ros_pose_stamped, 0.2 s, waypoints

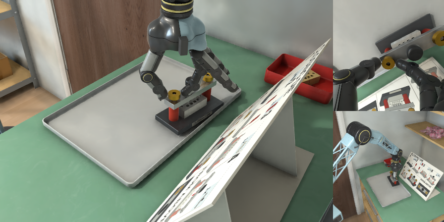R 794 -74 103, -1 0 -100, 87 50 -1, 30, tips 0 -27 176, 30 124 157, 0 25 178, -30 123 158. Camera 968 -665 538, -24 74 -63, 95 31 0
pose: {position: {x: 0.7944, y: -0.0744, z: 0.1030}, orientation: {x: -0.502, y: -0.865, z: 0.004, w: 0.003}}
gripper: {position: 0.0296}
thumb: {thumb_x: 0.0000, thumb_y: -0.0274, thumb_z: 0.1755}
index: {index_x: 0.0303, index_y: 0.1241, index_z: 0.1573}
middle: {middle_x: 0.0000, middle_y: 0.0255, middle_z: 0.1778}
ring: {ring_x: -0.0303, ring_y: 0.1231, ring_z: 0.1585}

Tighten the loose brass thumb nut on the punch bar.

pose: {position: {x: 0.7944, y: -0.0745, z: 0.1029}, orientation: {x: -0.505, y: -0.863, z: 0.004, w: 0.003}}
gripper: {position: 0.0219}
thumb: {thumb_x: 0.0000, thumb_y: -0.0234, thumb_z: 0.1755}
index: {index_x: 0.0303, index_y: 0.1240, index_z: 0.1576}
middle: {middle_x: 0.0000, middle_y: 0.0220, middle_z: 0.1778}
ring: {ring_x: -0.0303, ring_y: 0.1244, ring_z: 0.1574}
